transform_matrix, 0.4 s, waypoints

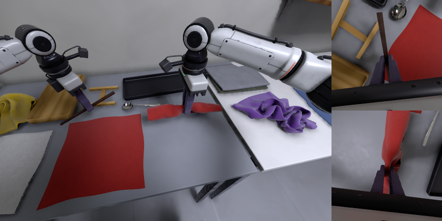R 497 -78 90, 0 0 -100, 98 19 0, 13. L 519 307 77, 7 -5 -100, -65 -76 -1, 11. Base. Head 0 48. Camera 149 0 468, 67 0 -74, 0 -100 0
right matrix: -0.187 0.982 0.001 0.497 0.982 0.187 0.004 -0.078 0.003 0.002 -1.000 0.090; gripper: 0.013
left matrix: 0.759 -0.647 0.074 0.519 -0.646 -0.762 -0.046 0.307 0.086 -0.013 -0.996 0.077; gripper: 0.011
base: 0.000 0.000 0.000
head: -0.001 0.839

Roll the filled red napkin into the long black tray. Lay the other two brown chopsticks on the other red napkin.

right matrix: -0.183 0.983 0.007 0.512 0.983 0.183 0.001 -0.068 -0.001 0.007 -1.000 0.105; gripper: 0.010
left matrix: 0.551 -0.833 0.049 0.479 -0.830 -0.553 -0.071 0.287 0.086 -0.002 -0.996 0.077; gripper: 0.008
base: 0.000 0.000 0.001
